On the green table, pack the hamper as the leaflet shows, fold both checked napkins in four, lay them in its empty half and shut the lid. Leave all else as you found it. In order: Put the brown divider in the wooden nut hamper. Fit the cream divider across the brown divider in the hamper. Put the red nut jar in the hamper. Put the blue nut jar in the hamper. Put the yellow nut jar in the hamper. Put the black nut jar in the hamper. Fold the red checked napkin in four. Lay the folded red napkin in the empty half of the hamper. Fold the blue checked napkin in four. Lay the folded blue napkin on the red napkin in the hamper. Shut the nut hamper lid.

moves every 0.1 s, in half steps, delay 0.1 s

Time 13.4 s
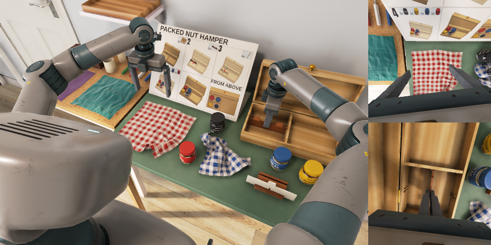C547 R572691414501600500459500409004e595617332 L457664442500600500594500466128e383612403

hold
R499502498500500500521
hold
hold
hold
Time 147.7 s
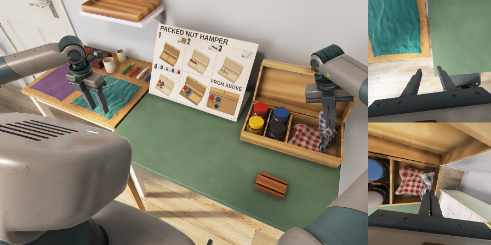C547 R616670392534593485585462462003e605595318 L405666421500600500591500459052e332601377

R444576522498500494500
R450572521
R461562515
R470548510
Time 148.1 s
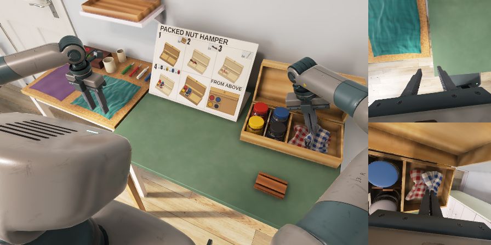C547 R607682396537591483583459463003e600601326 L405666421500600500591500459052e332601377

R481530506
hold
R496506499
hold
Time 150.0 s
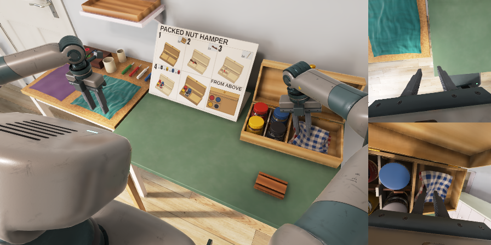C547 R602685399530595487586467462024e601603326 L405666421500600500591500459052e332601377

R494426500517500539500
R497426499516500535500
R497440499514500529500
R499456498511500522500
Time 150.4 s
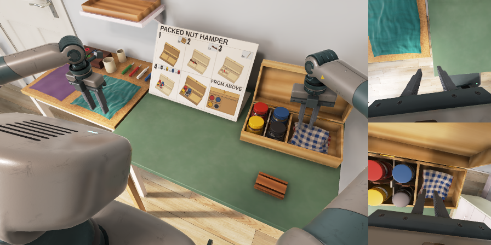C547 R601675399510599495591489460024e606601318 L405666421500600500591500459052e332601377

R499474498
hold
hold
R499496498
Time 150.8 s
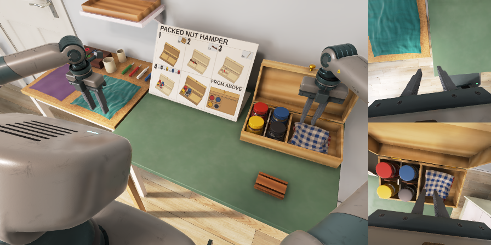C547 R601669399501600500591499459024e609600314 L405666421500600500591500459052e332601377

hold
hold
hold
R499498498
R497498499
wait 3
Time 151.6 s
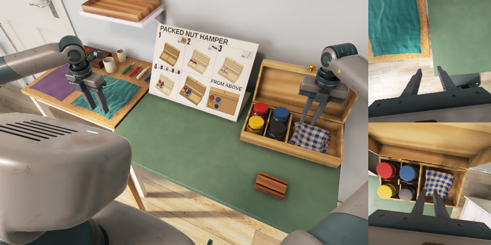C547 R600669399501600500591500459024e609600314 L405666421500600500591500459052e332601377

hold
R501482508504500499521
R500462521508500498500
R500430540515500493500
R501404554522500491500e485456518
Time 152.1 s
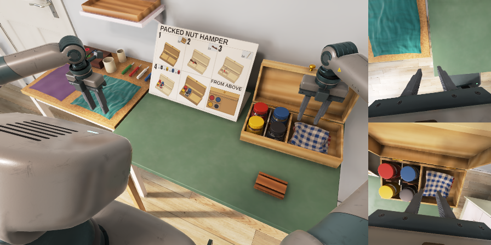C547 R600667400501600501591500459045e608599314 L405666421500600500591500459052e332601377

R500382565525500488500e480446517
R501370573529500486500e476440518
R506370582531500486500
R513376592533500485500
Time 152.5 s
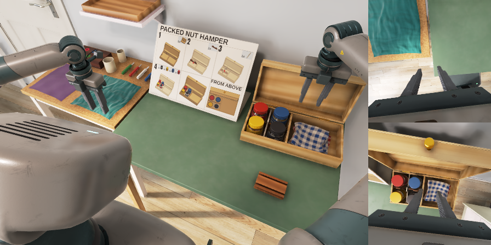C547 R601651410507599514591500459045e606591316 L405666421500600500591500459052e332601377

R523396604533500485500
R531418610531500486500
R533448596526500489500
R528468573520500491500
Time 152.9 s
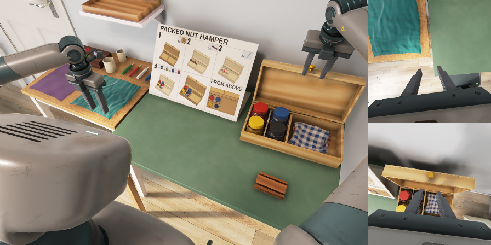C547 R603634426514594530591499459045e601584321 L405666421500600500591500459052e332601377

R520484542
R511492520
hold
hold
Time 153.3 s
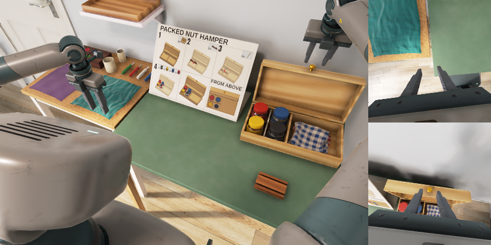C547 R607630435517591538591500459045e597584326 L405666421500600500591500459052e332601377

R501500497
hold
hold
hold
R502510499
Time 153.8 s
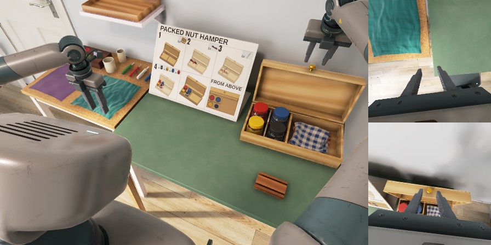C547 R607630436518591538591500459045e597584326 L405666421500600500591500459052e332601377

R504522505
R508536510
R509544514
R509544514
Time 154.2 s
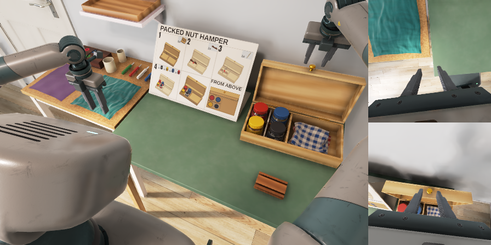C547 R608633437518591538591500459045e597586327 L405666421500600500591500459052e332601377

R508536512502500499500
R504524507
hold
hold
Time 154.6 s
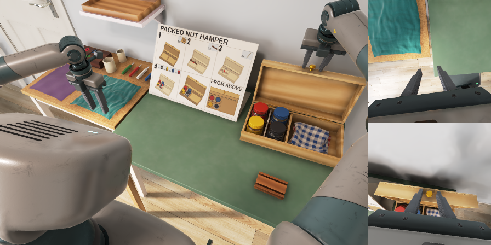C547 R609639439518591538591499459045e596589328 L405666421500600500591500459052e332601377

hold
hold
R501498497500500500460
R501498497500500500460
R499498498500500500460
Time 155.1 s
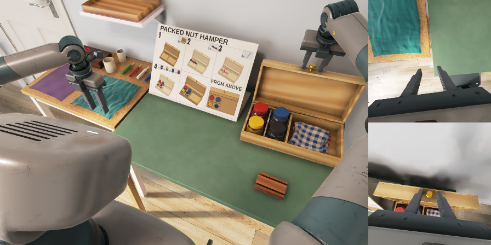C547 R609640439518590539591500459040e596589328 L405666421500600500591500459052e332601377

hold
R496496489
R489492472
R478488446
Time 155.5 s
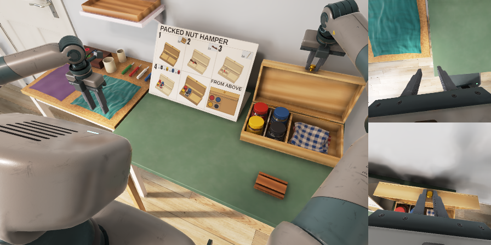C547 R609640439518590539591500459021e596589328 L405666421500600500591500459052e332601377

R465484417
R455490395
R449498382e558492412
R448512378e554500413
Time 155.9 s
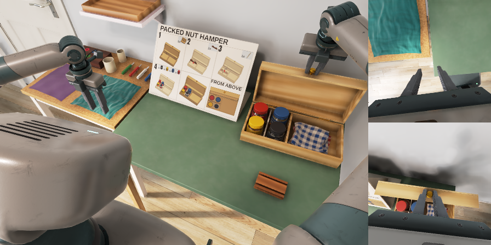C547 R604638429519590539591499459021e604588319 L405666421500600500591500459052e332601377

R448526378e548504415
R448540380
R450552384
R452566390
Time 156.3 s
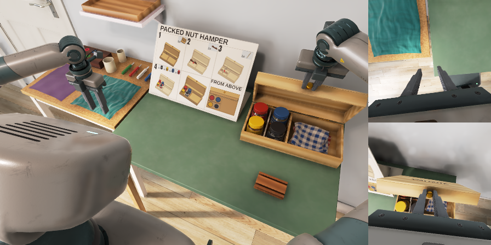C547 R596641411519590540591499459021e612588304 L405666421500600500591500459052e332601377

R456578397
R459588406
R464598415
R468606428
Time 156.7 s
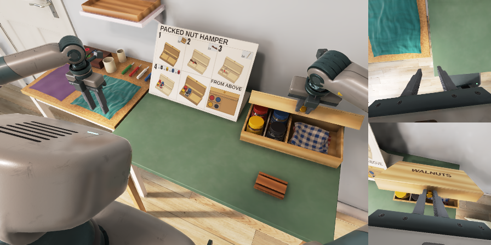C547 R589652395518590539591499459021e618593293 L405666421500600500591500459052e332601377

R474608439e513544475
R481600454
R488580468
R493560479
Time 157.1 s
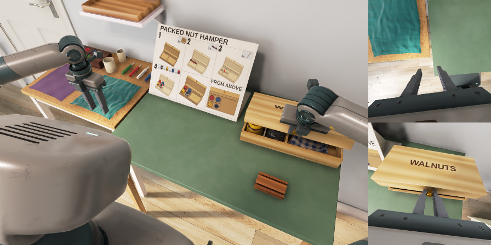C547 R584669384518590540591500459021e620601288 L405666421500600500591500459052e332601377

R495542485
R496532489
R497528490
R498522492
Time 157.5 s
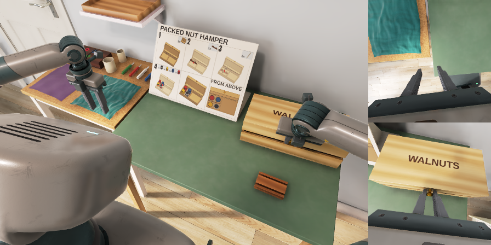C547 R583678382518590539591500459021e621604287 L405666421500600500591500459052e332601377

hold
hold
hold
R499500496498500501524
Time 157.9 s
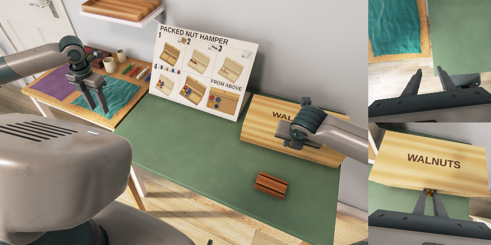C547 R583680382518590539591500459021e621606287 L405666421500600500591500459052e332601377

hold
hold
hold
R499496498
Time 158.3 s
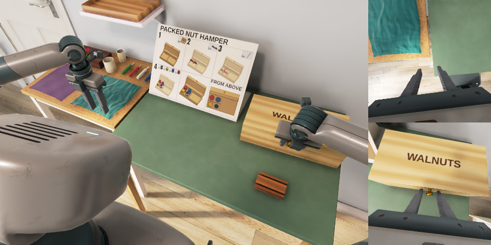C547 R583681381518591538591499459045e621606287 L405666421500600500591500459052e332601377

R498484492
R495466485
R489444474499500503500
R484424463495500504500
R478408451485500507500e500450487
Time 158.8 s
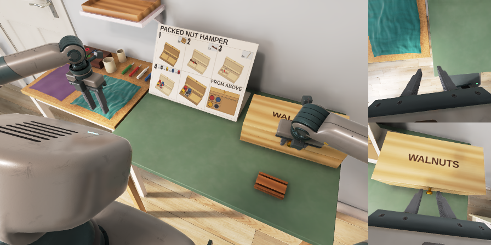C547 R582677380517591538591500459045e621604286 L405666421500600500591500459052e332601377

R475396441476500510500e496440495
R473394437471498514500e492436501
R473398437469498514500e491446505
R477418449472500511500e492458509
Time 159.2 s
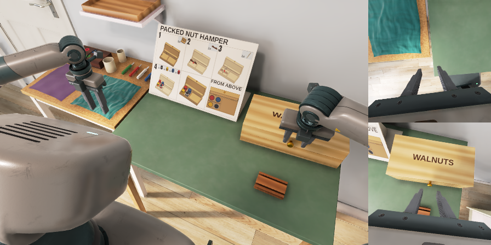C547 R579662372513595529591500459045e621596284 L405666421500600500591500459052e332601377

R481438460480500509500e492466509
R488462477487500506500e493480511
hold
R498492494496500501500
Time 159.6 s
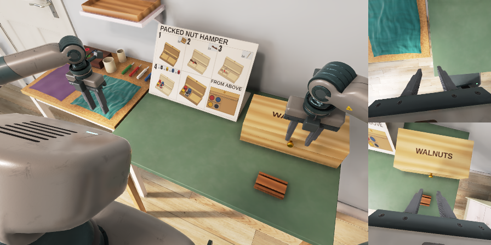C547 R576651365508598518591500459045e620590284 L405666421500600500591500459052e332601377

hold
hold
hold
hold
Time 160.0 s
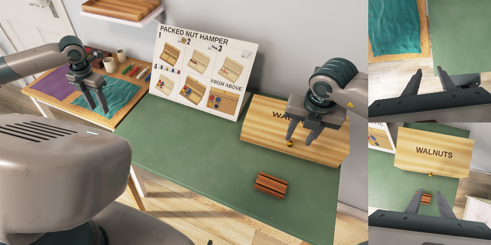C547 R576650365507598516591500459045e620589284 L405666421500600500591500459052e332601377

hold
hold
hold
hold
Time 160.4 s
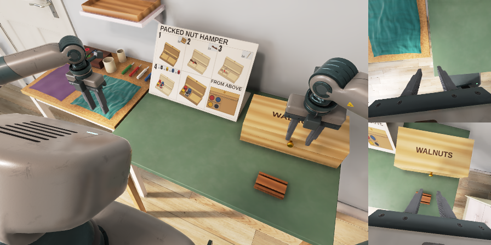C547 R576650365507598516591500459045e620589285 L405666421500600500591500459052e332601377

hold
hold
hold
hold
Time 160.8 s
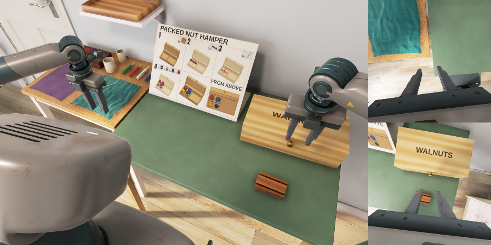C547 R576650365507598516591500459045e620589285 L405666421500600500591500459052e332601377

done
